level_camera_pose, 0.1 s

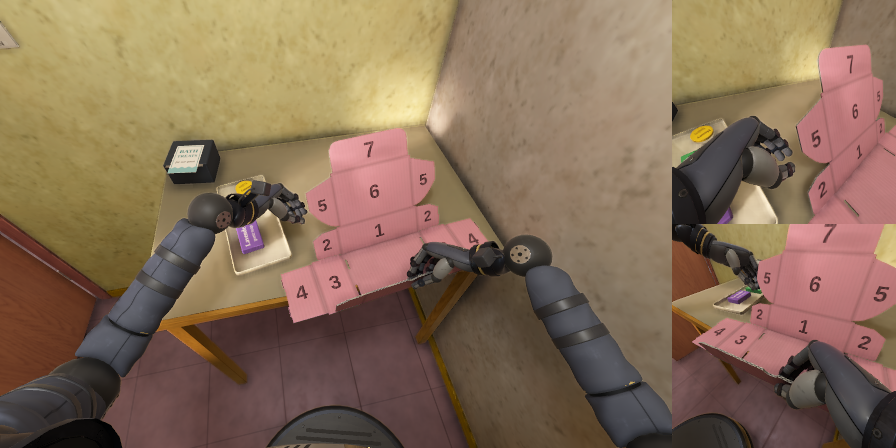R 172 604 307, -51 81 -30, -46 4 89, 0, tips 15 41 124, 20 53 125, 4 54 125, -13 53 122, -27 50 109. L -83 548 447, 64 77 2, 1 2 -100, 8, tips 15 -35 124, 21 -58 125, 4 -59 126, -12 -59 121, -28 -61 109. Base. Head 3 52. Camera 1442, 0 79 61, 100 0 0
R543651327449581470454504589000t500500500i500500500m500500500r500500500l500500500 L479637362564577502501502400008t500500500i500500500m500500500r500500500l500500500 B500500500 E500500

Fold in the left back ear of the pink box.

Rt503531484i499481491m500493496r501497499l501499499 L481642361560580508493515401008
